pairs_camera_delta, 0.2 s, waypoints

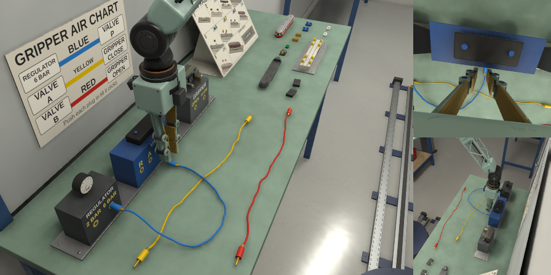R -106 34 1018, 3 77 63, 42 -58 69, 29. Base. Camera 750, 0 -77 -64

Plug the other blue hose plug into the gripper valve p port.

position x=+2 y=+0 z=-1 rotation rx=+1.0 ry=-1.0 rz=+1.2 | base forward=+0 left=+0 turn_left=+0.0
